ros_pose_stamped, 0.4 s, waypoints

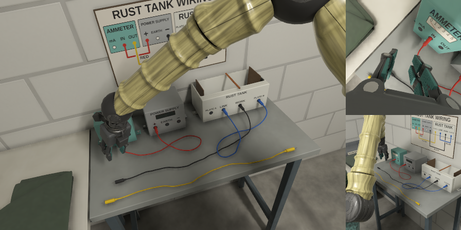R 801 198 921, 35 18 -92, 14 -98 -13, 40. Camera 202 278 1503, 67 -37 -64, -56 -82 -11
pose: {position: {x: 0.8010, y: 0.1983, z: 0.9208}, orientation: {x: -0.978, y: -0.056, z: -0.186, w: 0.079}}
gripper: {position: 0.0405}

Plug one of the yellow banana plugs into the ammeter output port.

pose: {position: {x: 0.7596, y: 0.2185, z: 0.9224}, orientation: {x: -0.938, y: -0.273, z: -0.206, w: 0.060}}
gripper: {position: 0.0403}
